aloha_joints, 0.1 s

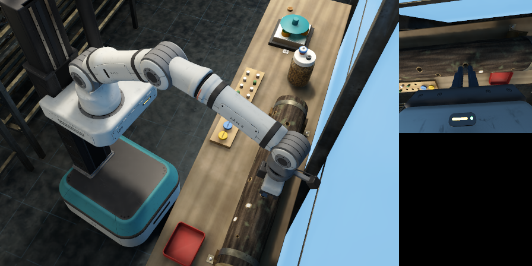R joints 4 50 52 -2 85 -15, 734 -58 168, -11 -2 -99, 19 -98 0, 11. Torso joints 478. Base. Camera 839 -567 1161, -30 47 -83, 84 54 0
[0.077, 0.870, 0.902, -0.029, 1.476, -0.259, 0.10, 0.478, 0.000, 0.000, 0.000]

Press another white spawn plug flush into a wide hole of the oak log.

[0.077, 0.871, 0.936, -0.029, 1.440, -0.258, 0.00, 0.478, 0.000, 0.000, 0.000]
